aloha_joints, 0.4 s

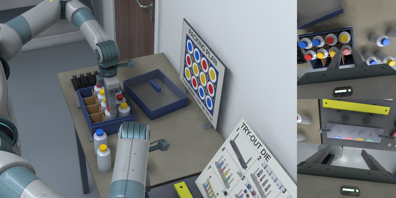R joints 113 66 -106 136 99 -86 69, 417 -315 216, 0 0 -100, 0 -100 0, 128. L joints 90 49 -98 128 -96 83 -98, 475 222 114, 0 0 -100, 5 -100 0, 42. Torso joints 766. Base. Camera 210 -1056 1228, 24 73 -64, 95 -30 1
[1.566, 0.861, -1.714, 2.233, -1.671, 1.456, -1.715, 0.33, 1.967, 1.147, -1.858, 2.379, 1.736, -1.508, 1.204, 1.00, 0.766, 0.000, 0.000, 0.000]

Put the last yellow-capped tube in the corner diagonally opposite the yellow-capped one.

[1.593, 0.856, -1.697, 2.242, -1.635, 1.477, -1.705, 0.33, 1.967, 1.148, -1.858, 2.380, 1.735, -1.508, 1.204, 1.00, 0.766, 0.000, 0.000, 0.000]
